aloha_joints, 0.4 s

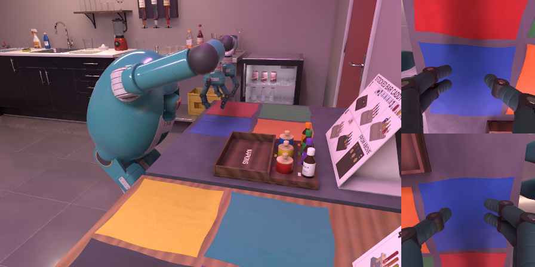R joints 130 43 -74 118 108 -88 -75, 344 13 128, 0 0 -100, -100 1 0, 46, tips 0 -32 145, 12 30 146, -12 30 146. L joints 106 83 -53 138 -69 96 82, 347 201 129, 1 0 -100, 100 0 1, 46, tips 0 32 145, 12 -31 146, -12 -31 146. Torso joints 377. Base. Camera 665 -1117 485, -30 87 -38, 95 32 -2
[1.858, 1.451, -0.919, 2.401, -1.202, 1.684, 1.437, 0.36, 0.000, 0.032, 0.145, 0.012, -0.031, 0.146, -0.012, -0.031, 0.146, 2.273, 0.744, -1.285, 2.066, 1.894, -1.542, -1.301, 0.36, 0.000, -0.032, 0.145, 0.012, 0.030, 0.146, -0.012, 0.030, 0.146, 0.377, 0.000, 0.000, 0.000]

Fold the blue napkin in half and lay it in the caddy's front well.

[1.755, 1.435, -0.967, 2.446, -1.336, 1.617, 1.451, 0.36, 0.000, 0.032, 0.145, 0.012, -0.031, 0.146, -0.012, -0.031, 0.146, 2.196, 0.722, -1.341, 2.092, 1.787, -1.495, -1.284, 0.36, 0.000, -0.032, 0.145, 0.012, 0.031, 0.146, -0.012, 0.031, 0.146, 0.377, 0.000, 0.000, 0.000]
